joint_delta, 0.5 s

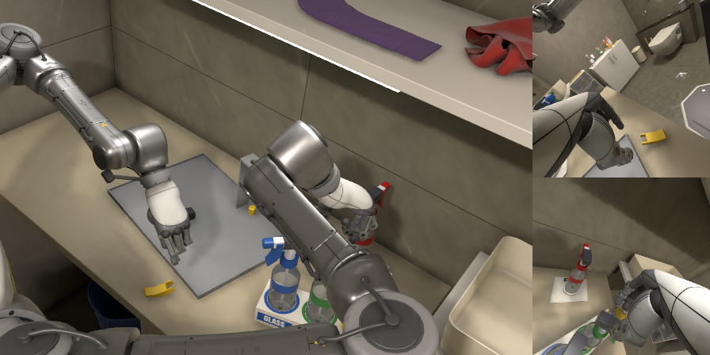R joints 86 59 -74 119 62 -98 107, 657 -192 272, 0 0 -100, 86 -50 0, 34, tips 15 26 134, 26 76 136, 6 76 136, -11 43 71. L joints 72 65 -82 134 87 -37 -20, 466 81 104, 7 -7 -99, 16 99 -6, 22, tips 14 -24 134, 17 -77 136, 7 -47 80, -11 -43 71. Torso joints 714. Base. Camera 29 -606 976, 55 55 -63, 75 -65 10

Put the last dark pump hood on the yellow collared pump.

R500500500501500500500501t500500500i500500500r500500500 L479451473490501482343499t500500499i500500500m500500501r500500500 B500500500
